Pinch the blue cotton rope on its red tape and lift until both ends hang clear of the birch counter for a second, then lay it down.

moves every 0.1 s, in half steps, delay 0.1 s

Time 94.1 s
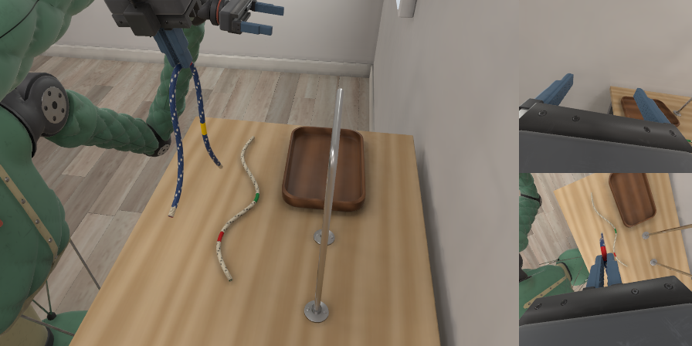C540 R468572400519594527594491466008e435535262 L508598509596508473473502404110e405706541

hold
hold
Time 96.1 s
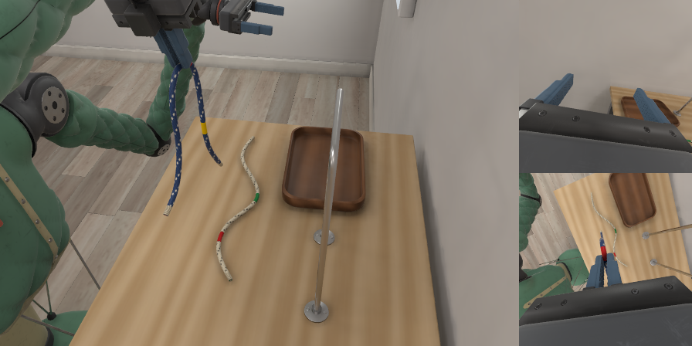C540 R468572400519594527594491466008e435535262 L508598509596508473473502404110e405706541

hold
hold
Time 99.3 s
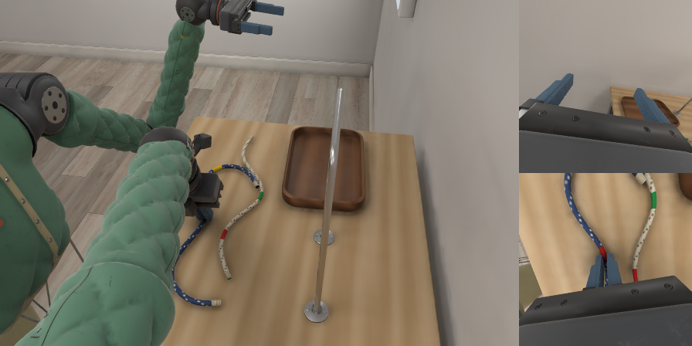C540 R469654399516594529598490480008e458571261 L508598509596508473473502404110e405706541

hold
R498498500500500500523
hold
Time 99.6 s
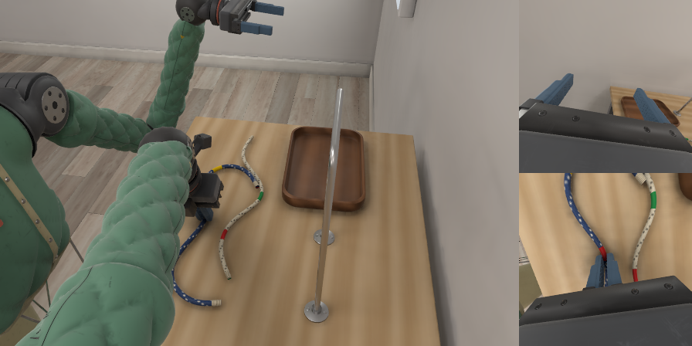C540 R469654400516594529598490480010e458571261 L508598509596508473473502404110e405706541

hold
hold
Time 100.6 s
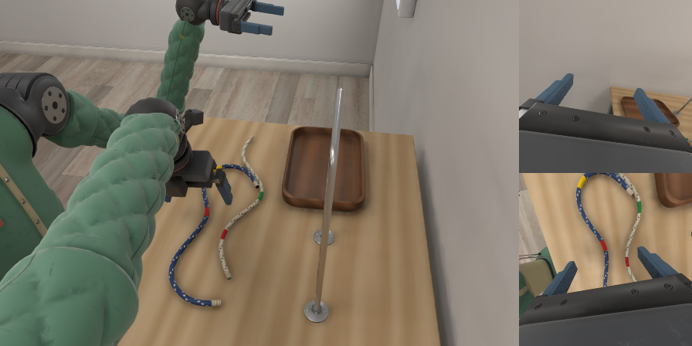C540 R466633394516594530597489480110e450562255 L508598509596508473473502404110e405706541

R485438473e470484474
R488454477e478490479
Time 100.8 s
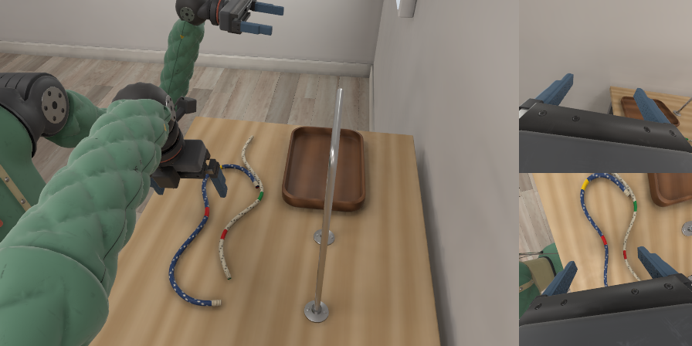C540 R465628392516594530597489480110e446559252 L508598509596508473473502404110e405707541

R491470484e489496486
R493484493
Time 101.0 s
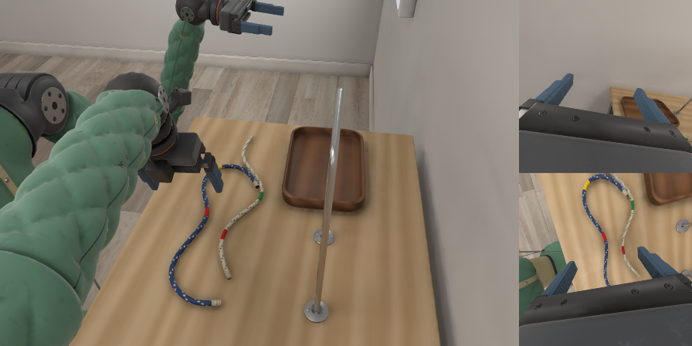C540 R464625390516594529597490480110e444558250 L508598509596508473473502404110e405706541

hold
hold
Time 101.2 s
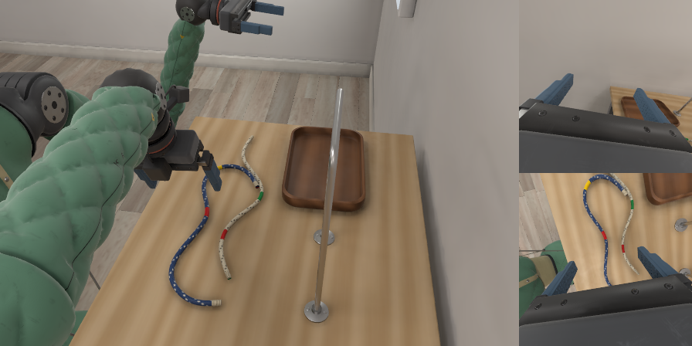C540 R464624390516594529597490480110e444558249 L508598509596508473473502404110e404706541

hold
hold
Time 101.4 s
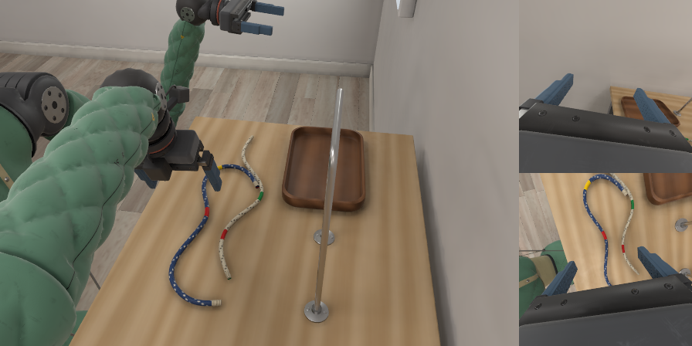C540 R464624390516594529597490480110e444558249 L508598509596508473473502404110e405706541

hold
hold
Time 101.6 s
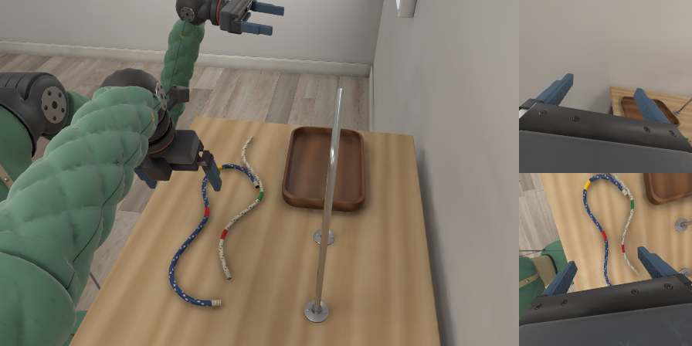C540 R464624390516594529597490480110e444558249 L508598509596508473473502404110e405706541

hold
hold
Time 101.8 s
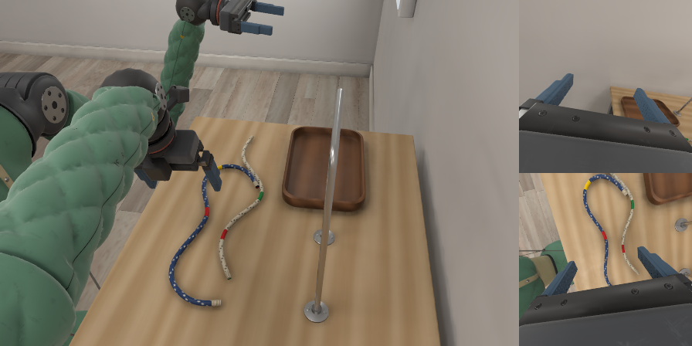C540 R464624390516594529597490480110e444558249 L508598509596508473473502404110e405706541

done
